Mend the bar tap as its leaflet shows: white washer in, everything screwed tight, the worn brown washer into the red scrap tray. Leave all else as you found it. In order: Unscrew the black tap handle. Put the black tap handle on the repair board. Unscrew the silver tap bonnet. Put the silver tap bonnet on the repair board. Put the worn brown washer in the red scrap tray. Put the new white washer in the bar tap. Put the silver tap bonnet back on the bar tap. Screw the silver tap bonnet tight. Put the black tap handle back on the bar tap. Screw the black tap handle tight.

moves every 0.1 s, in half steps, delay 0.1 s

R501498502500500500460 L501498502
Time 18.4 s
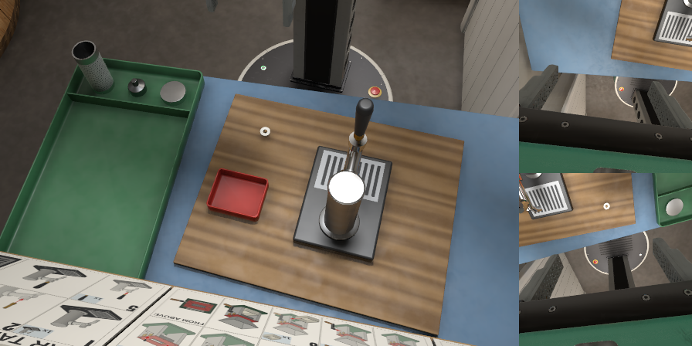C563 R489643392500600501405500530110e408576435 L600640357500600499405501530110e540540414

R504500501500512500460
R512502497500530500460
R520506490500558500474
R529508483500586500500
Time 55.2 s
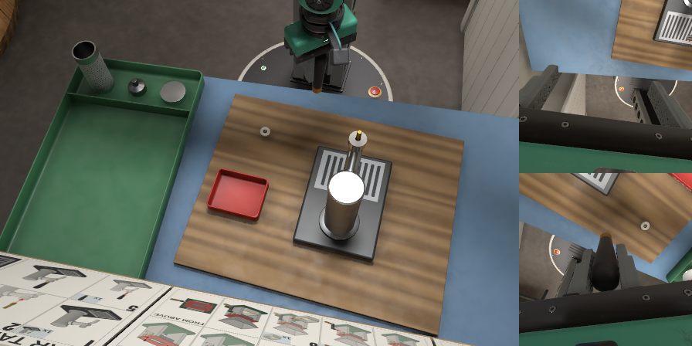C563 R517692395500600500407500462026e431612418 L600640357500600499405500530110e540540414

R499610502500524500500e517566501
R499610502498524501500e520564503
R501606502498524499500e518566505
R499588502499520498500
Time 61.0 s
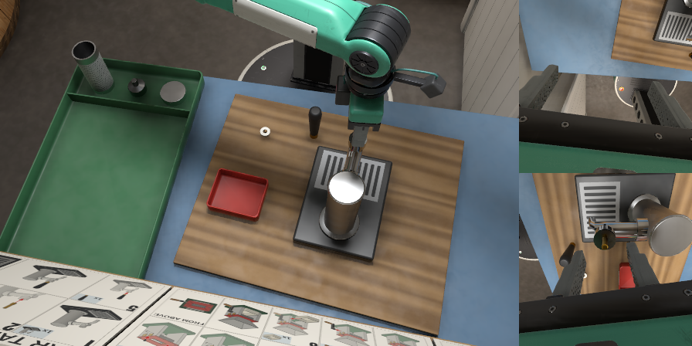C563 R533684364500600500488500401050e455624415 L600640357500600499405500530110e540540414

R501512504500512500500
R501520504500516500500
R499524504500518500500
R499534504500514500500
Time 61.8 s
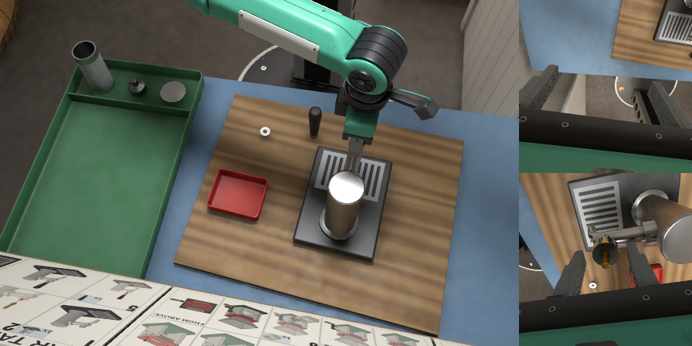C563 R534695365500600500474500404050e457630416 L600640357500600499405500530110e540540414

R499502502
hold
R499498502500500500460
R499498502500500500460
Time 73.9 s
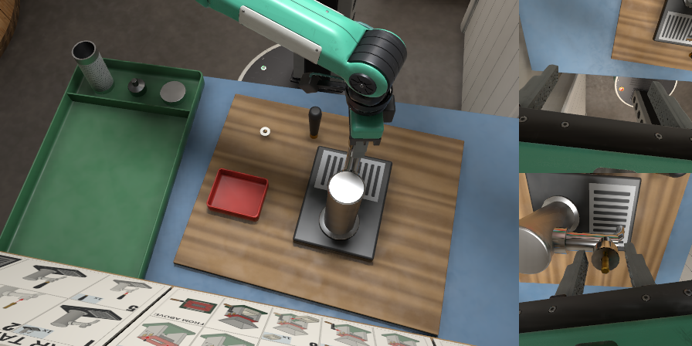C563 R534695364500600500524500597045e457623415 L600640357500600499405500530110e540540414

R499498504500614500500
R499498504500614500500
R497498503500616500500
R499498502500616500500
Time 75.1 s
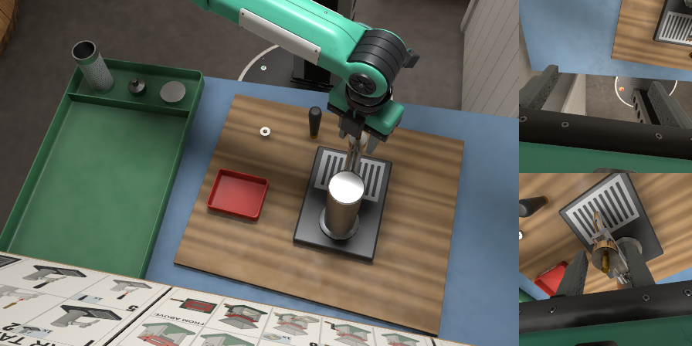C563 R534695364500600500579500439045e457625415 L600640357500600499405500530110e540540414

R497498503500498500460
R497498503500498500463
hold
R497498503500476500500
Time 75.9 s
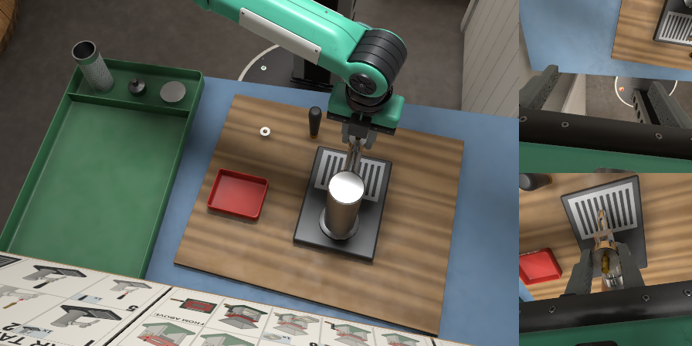C563 R534695364500600500599500488030e457624415 L600640357500600499405500530110e540540414

R499498502498384501500
R499498502500384500500
R499498502500384500500
R499498502498384501500
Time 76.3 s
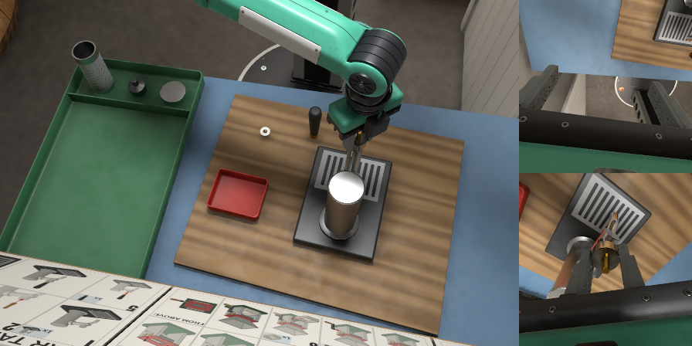C563 R534695364500600500575500566030e457623415 L600640357500600499405500530110e540540414

R499498502498386501500
R499498504500386500500
R499498504500384500500
R499498504498384501500
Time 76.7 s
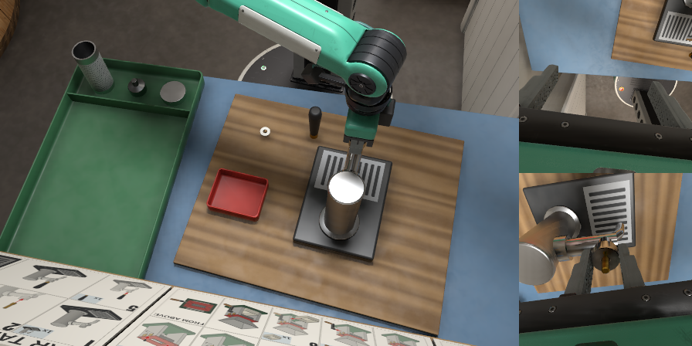C563 R534695364500600500503500600030e457622415 L600640357500600499405500530110e540540414

R499498504498384501500
R499498504498384501500
R499498504500384500500
R499498504500384500500
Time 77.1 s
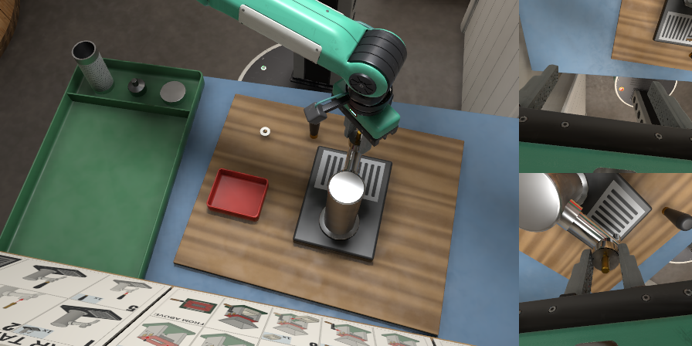C563 R534695364500600500427499569030e457621415 L600640357500600499405500530110e540540414

R499498504499384498500
R499498504500384500500
R499498504500384500500
R499498504499384498500
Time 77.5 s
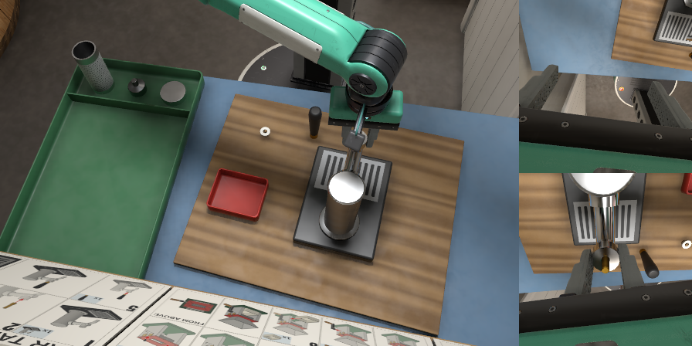C563 R534695364500600500400500492030e457620414 L600640357500600499405500530110e540540414

R499498504500384500500
R499498504500410500500
R499498504499454498500
hold
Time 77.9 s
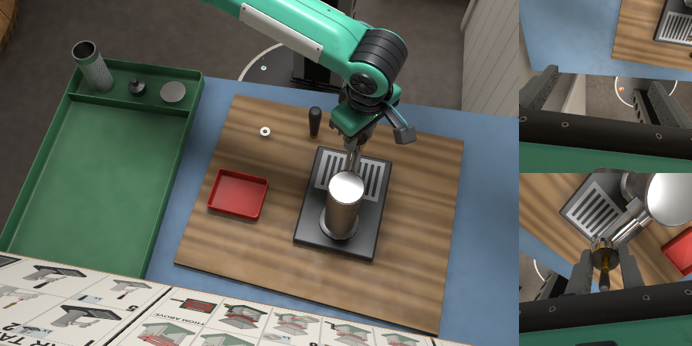C563 R534695364500600500430500429030e457620414 L600640357500600499405500530110e540540414

hold
R497498505500500500515
hold
hold
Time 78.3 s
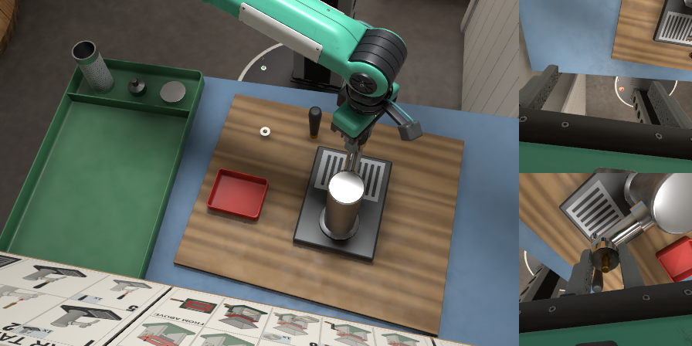C563 R534695365499600500432500427045e457620414 L600640357500600499405500530110e540540414

hold
R499498502499508498500
R499498502500548500500
R499498502500590500500
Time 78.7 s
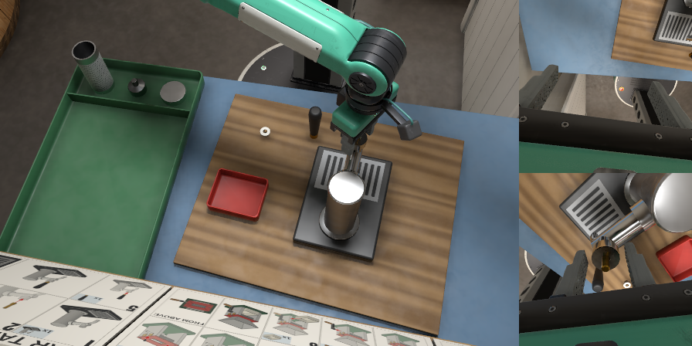C563 R533695365500600500428500431045e457620414 L600640357500600499405500530110e540540414

R501498502500610500500
R499498502500614500500
R499498502500616500500
R499498502499616498500
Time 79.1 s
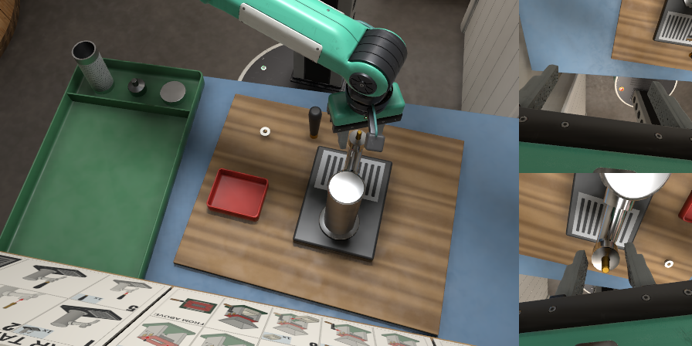C563 R534695364500600500400500503045e457620415 L600640357500600499405500530110e540540414

R499496502499616498500
R499496502500616500500e502510501
R499498504500616500500
R499498504500616500500
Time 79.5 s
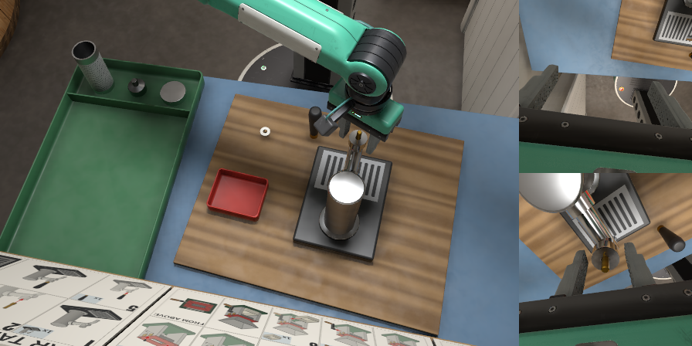C563 R534695364500600500435500576045e457622415 L600640357500600499405500530110e540540414

R497498503500616500500
R499498502500616500500
R499498502499616498500
R499498502499614498500
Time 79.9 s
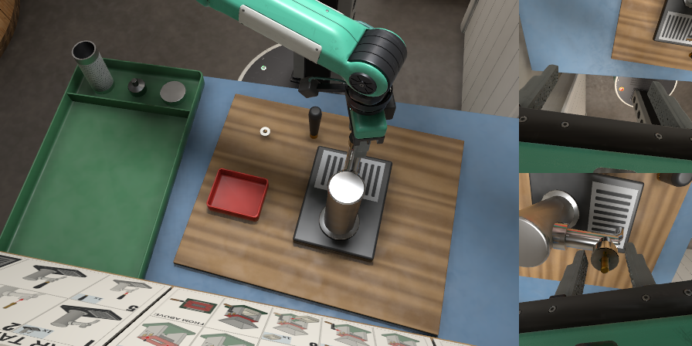C563 R534695364500600500514500599045e457622415 L600640357500600499405500530110e540540414

R499498502500616500500
R499498502500616500500
R499498504500616500500
R499498504500616500500
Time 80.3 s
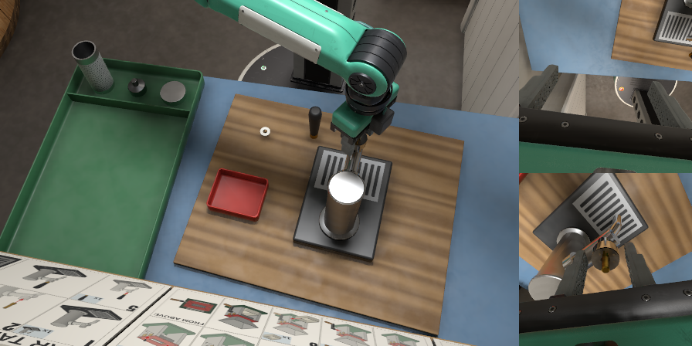C563 R534695364500600500583500556045e457623415 L600640357500600499405500530110e540540414

R499498502500614500500
R499498502500614500500e503516503
R497498503500616500500
R497498503500608500500
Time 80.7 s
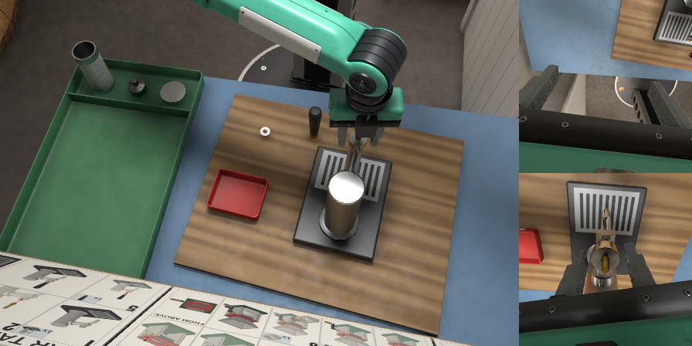C563 R534695364500600500597500477045e457625415 L600640357500600499405500530110e540540414

R499498502500570500500
hold
R499498502500504500500
R499498502500500500460
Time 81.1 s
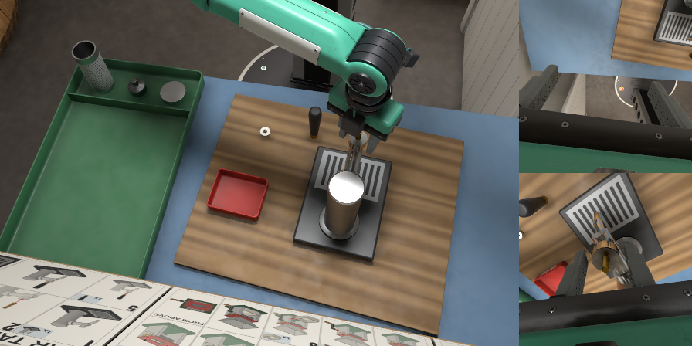C563 R534695364500600500580500439045e457626415 L600640357500600499405500530110e540540414

R499498502500500500460
R499496504500500500460
hold
R499496504500492500500
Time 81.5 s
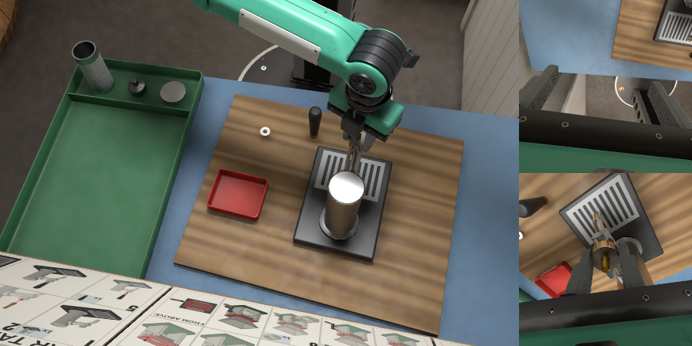C563 R534695364500600500579500439030e457626415 L600640357500600499405500530110e540540414

R499496504500452500500
R499496504500410500500
R499496504498390501500
R499496504498386501500
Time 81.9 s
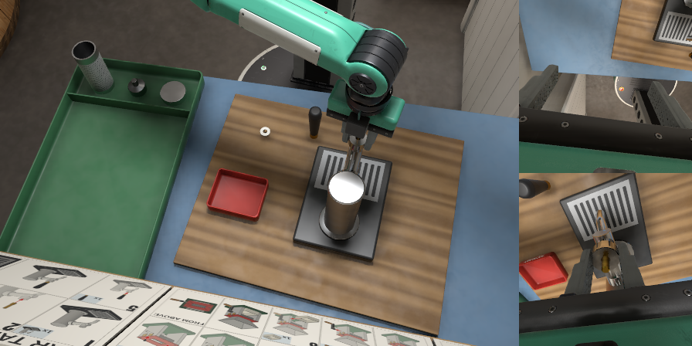C563 R534695364500600500598500478030e457625415 L600640357500600499405500530110e540540414

R499496504500384500500
R499496504500384500500
R499496504500384500500
R499496504500384500500
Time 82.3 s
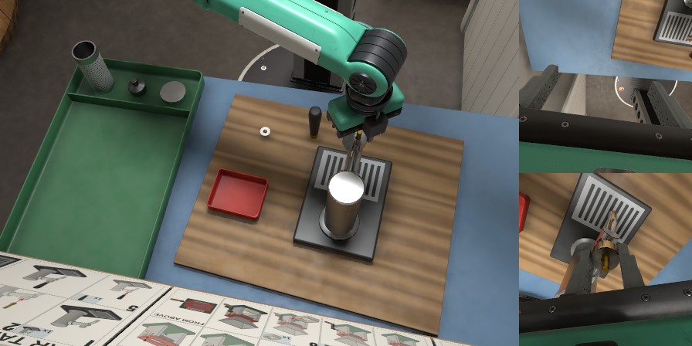C563 R534695364500600500582500557030e457623415 L600640357500600499405500530110e540540414

R499494504500384500500
R499494504500384500500
R499494504500384500500
R499494504500384500500
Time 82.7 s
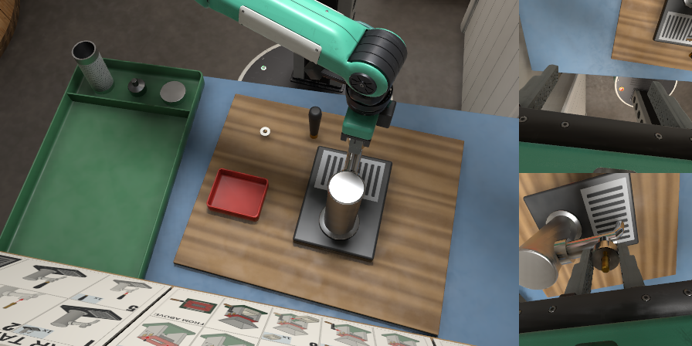C563 R534695364500600500512500599030e457622415 L600640357500600499405500530110e540540414

R499494504500386500500
R499494504500384500500
R499494504500384500500
R499494504500384500500
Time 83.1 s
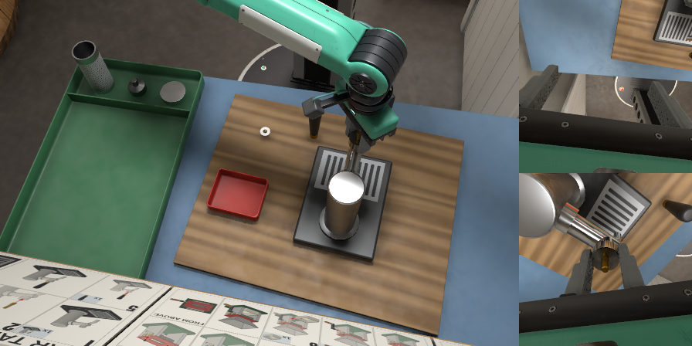C563 R534695364500600500435500576030e457621415 L600640357500600499405500530110e540540414

R499494504500384500500
R499494504500384500500
R499492504498384501500
R499492504498384501500
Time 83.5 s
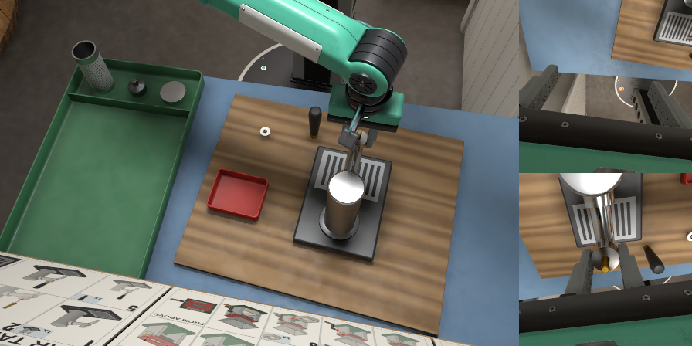C563 R534695364500600500400500502030e457620415 L600640357500600499405500530110e540540414

R499492504500384500500
R497498503500392500500
R499500502500432500500
R499498502500474500500
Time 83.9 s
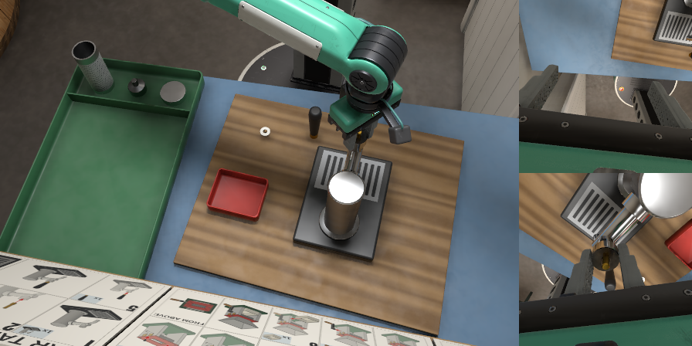C563 R534694365500600500428500431030e457620414 L600640357500600499405500530110e540540414

R499498502
hold
R497494503
R497480503
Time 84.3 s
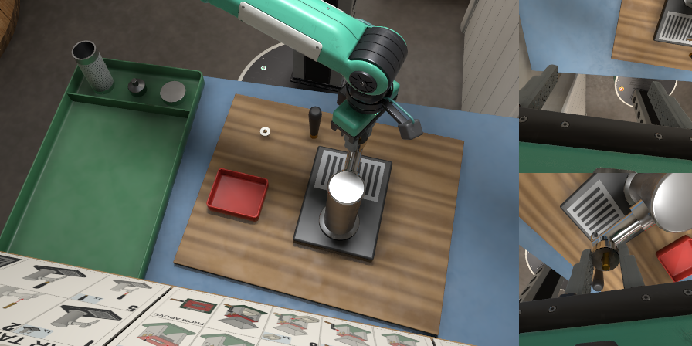C563 R534694364500600500431500428030e457619414 L600640357500600499405500530110e540540414

R497462503
R499446502
R497438503
R493438506
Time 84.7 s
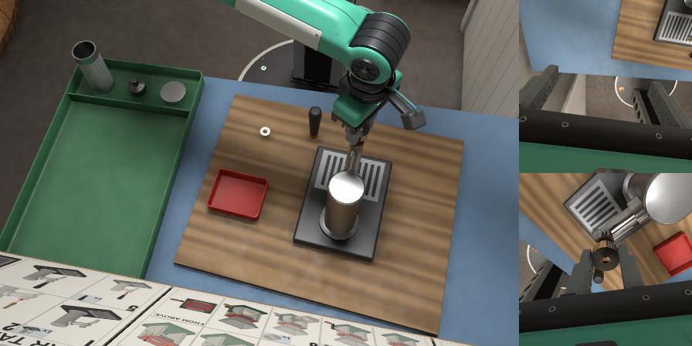C563 R533685364500600500431500428030e456614414 L600640357500600499405500530110e540540414

R484442509500502500500
R463460517500508500500
R439480526500514500500
R414498533500520500500
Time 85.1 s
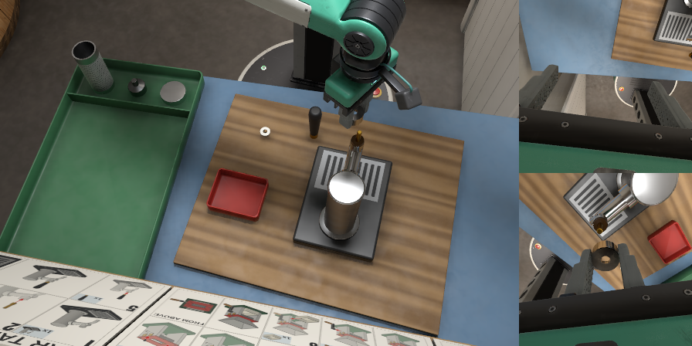C563 R526676367500600500427500432030e447609415 L601640357500600499405500530110e540540414

R401510539500524500500
R401530539500528500500
R413552537502530499500
R437578526502530499500
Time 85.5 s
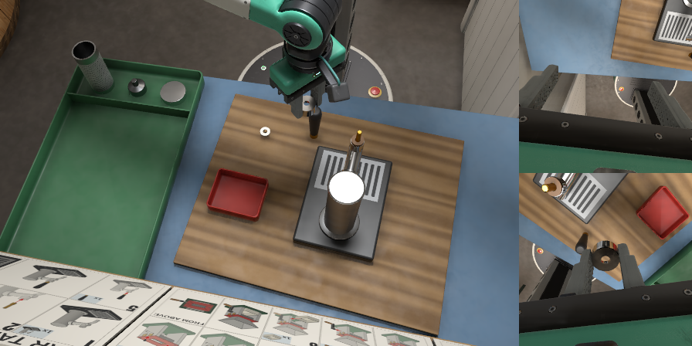C563 R507683374500600500415500447030e427611420 L600640357500600499405500530110e540540414

R461598517500530500500
R483610507501528502500
R497612503500526500500
R501612502500524500500
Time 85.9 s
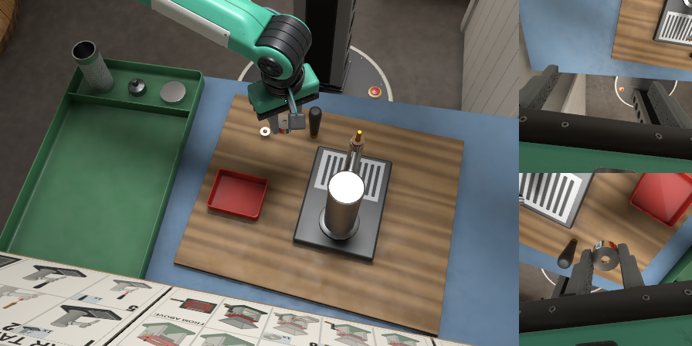C563 R502705376500600501406500465030e425623422 L600640357500600499405500530110e540540414

R499612502498524501500
R499610502498524501500
R501604502498524499500
R499588502499520498500
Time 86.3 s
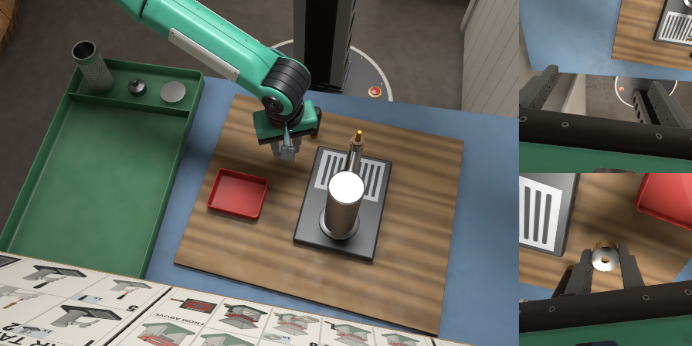C563 R502728376500600500402500482030e430637423 L600640357500600499405500530110e540540414

R499568502500514500500
R501542502
R501524502498502501500
R499510502
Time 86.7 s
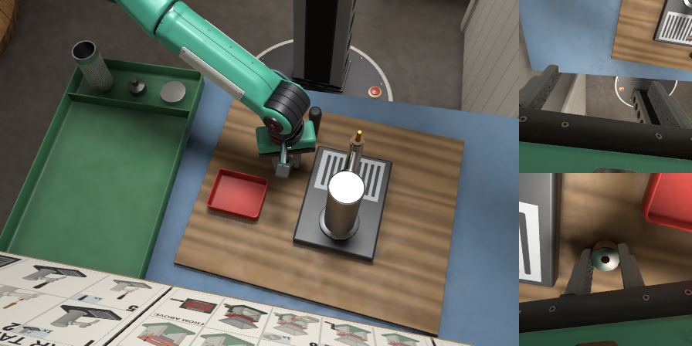C563 R502739376500600500401500488030e433644425 L600640357500600499405500530110e540540414

hold
hold
R499500502500500500520
hold
hold
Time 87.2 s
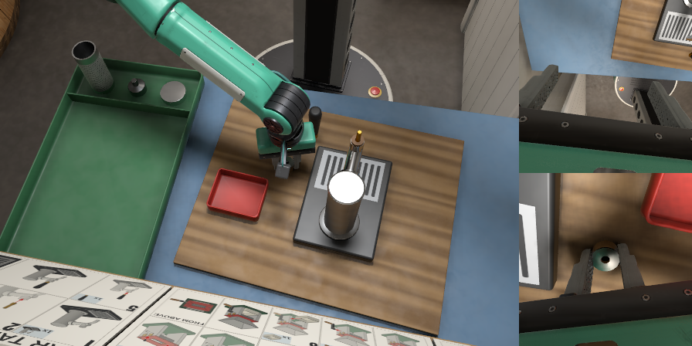C563 R502740376500600500401500489047e433644425 L600640357500600499405500530110e540540414

hold
R498494501
R498478501
R499458502
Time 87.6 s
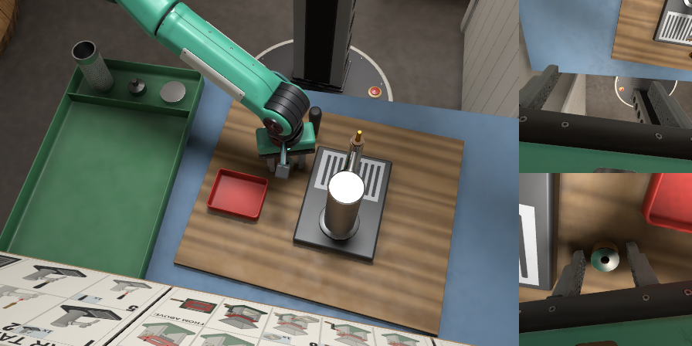C563 R502738376500600500401500489050e433643424 L600640357500600499405500530110e540540414

R501430504
R499410504
R501394502
R499390502
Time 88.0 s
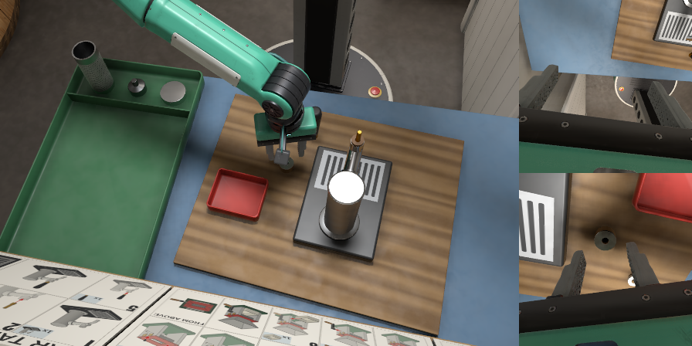C563 R502721376500600500401500489050e428633423 L600640357500600499405500530110e540540414

R499388502
R501388502
R506390500
R514392498
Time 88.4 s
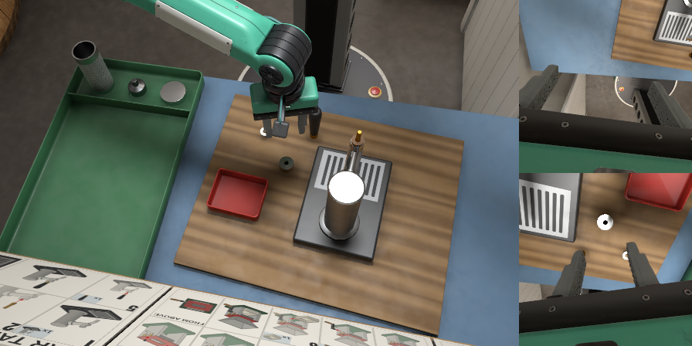C563 R502698376500600500401500489050e424621422 L600640357500600499405500530110e540540414

R538404489
R565424479
R585454471
R596478466
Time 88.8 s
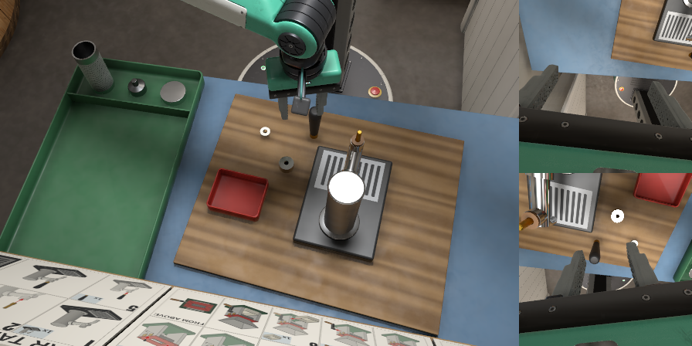C563 R514682372500600500401500489050e434613417 L600640357500600499405501530110e540540414

R598494466
R589500470499500498500
R561510480
R530518489
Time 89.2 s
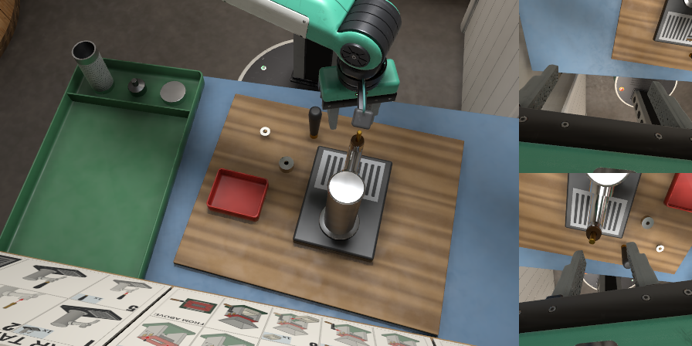C563 R532682365500600501401500489050e454614414 L601641357500600499405500530110e540540414

R508516498
hold
hold
R499498502
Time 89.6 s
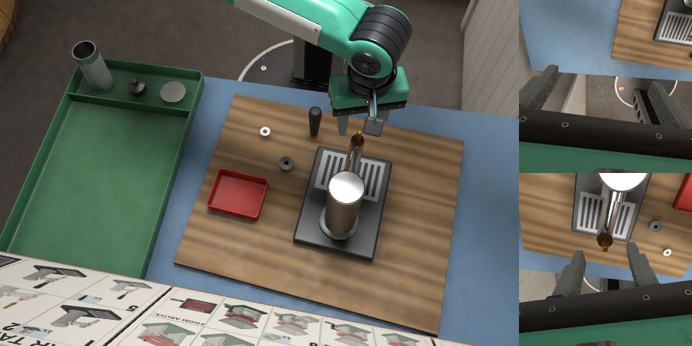C563 R533685365500600500401500489050e455616414 L600640357500600499405500530110e540540414

R499500502500500500488
R499512502
R499526502
R498536501
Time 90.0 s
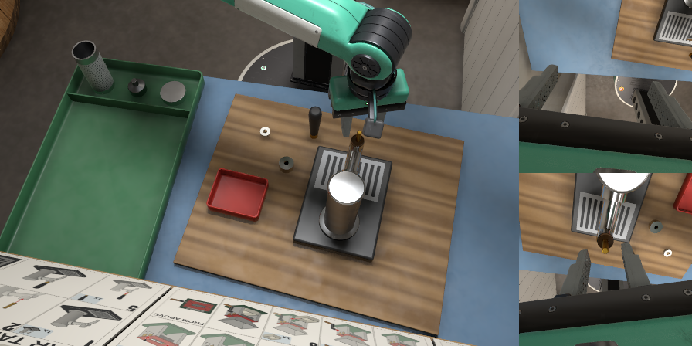C563 R534687364500600500401500489038e456617414 L600640357500600499405500530110e540540414

R498538501
R499530502
R499518504
R499508504
